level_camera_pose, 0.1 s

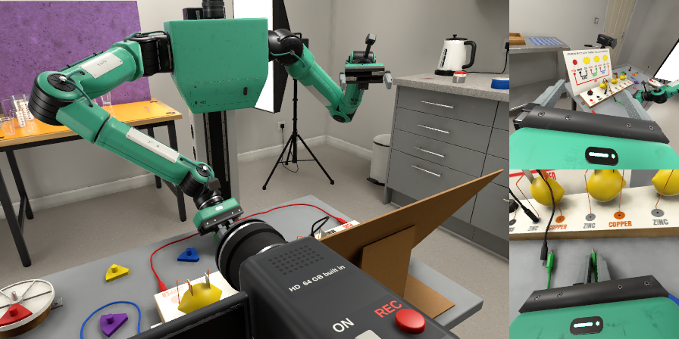R -55 492 689, 50 62 -60, -77 0 -64, 11. L 305 168 994, -19 18 -96, -98 2 20, 110. Camera 507, -1 38 92, 100 3 0
R486623422550562440423500436011 L576542498481518404402502520110

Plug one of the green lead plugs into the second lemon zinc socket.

R487621422550562440423500436000
